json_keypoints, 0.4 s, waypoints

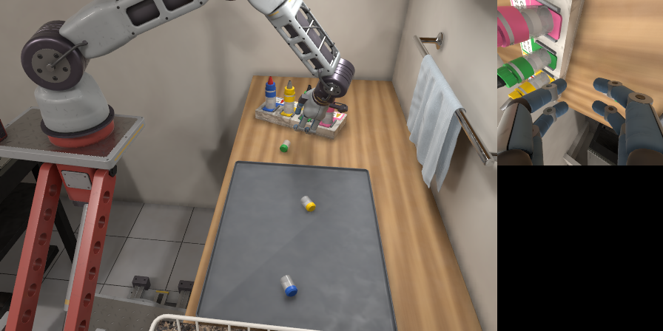R 515 -542 95, 48 33 -81, -86 -3 -52, 35, tips 19 -25 146, 18 26 146, -18 25 147, -18 -26 146. Base. Camera -582 -596 739, 78 17 -60, 20 -98 -1
{"arm": {"points": [457.2, -581.9, 192.7, 538.5, -541.2, 109.6, 491.3, -542.6, 81.1], "thumb": [18.8, -25.2, 146.4], "index": [18.4, 25.9, 146.3], "middle": [-18.4, 25.2, 146.8], "ring": [-18.4, -25.7, 146.3]}, "base": [0.0, 0.0, 0.000]}

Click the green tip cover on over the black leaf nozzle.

{"arm": {"points": [478.4, -549.8, 193.2, 520.5, -506.6, 85.8, 477.7, -538.5, 70.5], "thumb": [18.5, -25.9, 146.4], "index": [18.4, 25.8, 146.4], "middle": [-18.4, 24.9, 146.7], "ring": [-18.4, -25.8, 146.3]}, "base": [0.1, 0.0, 0.000]}
